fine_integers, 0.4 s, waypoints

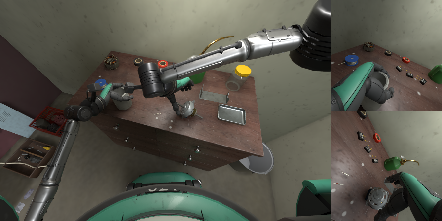R 423 -78 109, -13 -41 -90, 95 -30 -1, 96, tips 15 -12 123, 21 106 124, 4 106 125, -13 107 122, -28 104 102. L 505 142 58, 29 -75 -59, -94 -35 -1, 31, tips 18 -26 123, 21 -69 124, 4 -74 125, -13 -81 122, -28 -84 109. Camera 136 -4 502, 52 -3 -85, -5 -100 1
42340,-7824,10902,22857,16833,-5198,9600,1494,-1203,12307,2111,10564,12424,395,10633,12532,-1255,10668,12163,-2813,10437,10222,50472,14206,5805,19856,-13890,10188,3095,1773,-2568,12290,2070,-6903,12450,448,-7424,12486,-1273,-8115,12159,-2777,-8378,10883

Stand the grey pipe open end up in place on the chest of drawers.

42382,-7792,10918,22853,16835,-5201,9600,1492,-1200,12307,2113,10562,12425,393,10631,12533,-1256,10666,12164,-2814,10435,10224,50008,14120,5657,19823,-13806,10167,3164,1880,-2624,12191,2079,-7071,12366,526,-7694,12434,-1255,-8472,12155,-2792,-8460,10885
